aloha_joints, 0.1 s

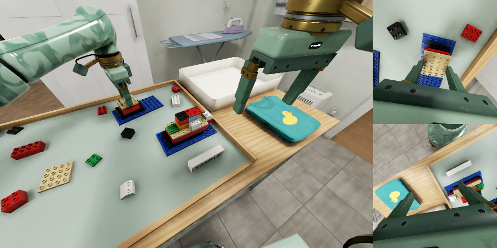R joints 139 55 -82 124 -105 136 -156, 381 -227 200, 0 0 -100, 0 100 0, 110. L joints 116 11 -88 53 137 -122 19, 659 103 82, 0 0 -100, 91 41 0, 57. Torso joints 180. Base. Head -14 46. Camera 219 -20 352, 67 -17 -72, -25 -97 0
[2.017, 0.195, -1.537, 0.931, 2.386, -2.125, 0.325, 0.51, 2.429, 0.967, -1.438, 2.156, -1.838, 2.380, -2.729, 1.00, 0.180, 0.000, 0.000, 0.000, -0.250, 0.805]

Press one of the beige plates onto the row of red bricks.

[2.012, 0.194, -1.536, 0.927, 2.380, -2.122, 0.320, 0.42, 2.429, 0.967, -1.438, 2.156, -1.838, 2.380, -2.730, 1.00, 0.180, 0.000, 0.000, 0.000, -0.250, 0.805]
